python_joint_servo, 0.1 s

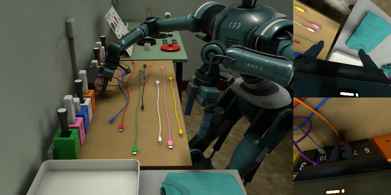R joints 75 53 -86 92 62 -74 66, 551 -316 40, 31 -13 -94, 38 93 -1, 16. L joints 85 74 -74 117 87 -91 34, 427 328 180, 21 -3 -98, 14 99 0, 110. Torso joints 314. Base. Camera 835 1015 638, -32 -84 -43, -93 36 -2
right.servo_j([1.305, 0.922, -1.496, 1.613, 1.089, -1.293, 1.144])
right.gripper.move(0.016)
left.servo_j([1.487, 1.286, -1.292, 2.035, 1.518, -1.583, 0.595])
left.gripper.move(0.110)
torso.move(0.314)
base.move(0.000, 0.000, 0.000)

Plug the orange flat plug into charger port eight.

right.servo_j([1.328, 0.906, -1.528, 1.568, 1.094, -1.259, 1.129])
right.gripper.move(0.000)
left.servo_j([1.486, 1.280, -1.293, 2.029, 1.516, -1.584, 0.594])
